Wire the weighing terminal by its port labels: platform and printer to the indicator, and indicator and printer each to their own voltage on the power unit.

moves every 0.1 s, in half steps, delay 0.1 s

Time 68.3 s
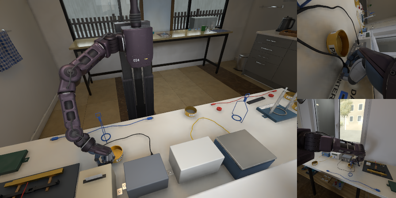C535 R450644327516584448596500529002t515527591i516548592m505537556r491535550l482534545e409562389

R503498495502500501500l500501499
R501498496
R503498495
R504498498500500500500
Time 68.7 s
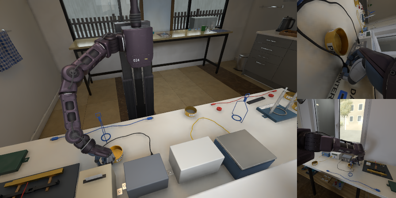C535 R450644325514585450596501529002t515528591i516548592m505538554r492536548l482535544e412562388

hold
Rm500500499r500500499l500500499
hold
Rt500506497i501493496
Rt500507497
R503496500t500508496i501492495
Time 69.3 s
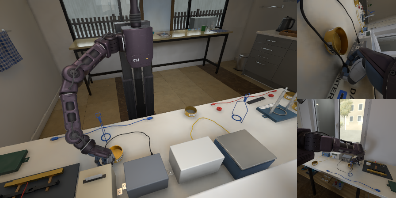C535 R450644325515586450596501529002t516528591i516547592m505538553r492536547l481535543e412562388

hold
R501496498t500509496i502491495
R500496500t500511495i502489494
Rt500512494i502488493
